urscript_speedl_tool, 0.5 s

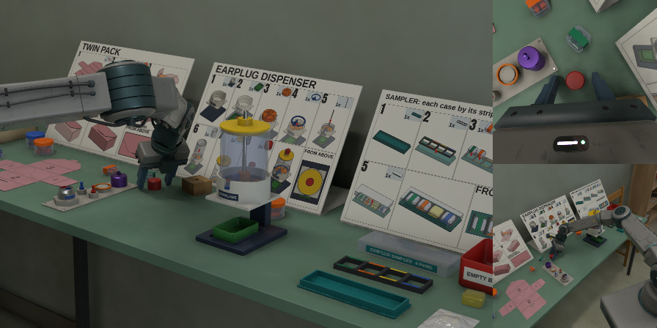R -198 604 1820, -25 85 47, 89 0 46, 58. Camera 623, 1 29 96, 100 -3 0

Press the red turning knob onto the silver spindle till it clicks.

speedl(in_tool([0.004, 0.000, -0.006, 0.00, 0.00, 0.00]), a=5)
rq_move(206)
